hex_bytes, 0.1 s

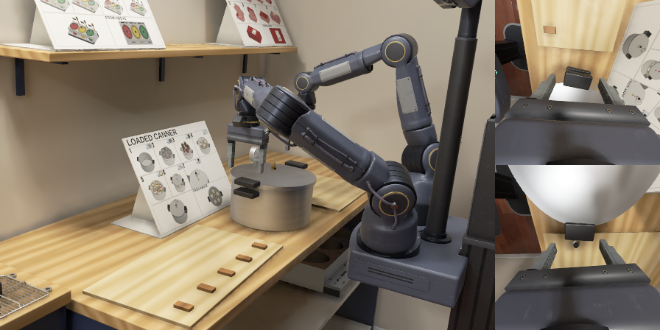R 207 409 1821, 0 100 0, -90 0 43, 84. L 23 408 1543, 0 100 1, -90 -1 44, 84. Base. Camera 613, 2 25 97, 100 -7 0

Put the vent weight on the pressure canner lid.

7C27EE8007FE8006B23CF8BD7EF7DB7FC8006BF3CF800800800
